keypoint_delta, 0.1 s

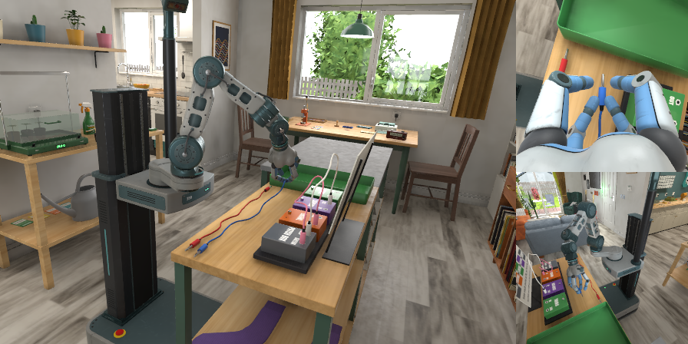R 139 417 1265, 25 86 44, 62 21 -75, 33, tips 0 -33 157, 32 0 158, 0 19 157, -19 0 157. Base. Camera 517, 2 31 95, 100 -6 0

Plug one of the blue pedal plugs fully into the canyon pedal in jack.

R509484491505519461491504487t500500501i500500500m500486494r514500494
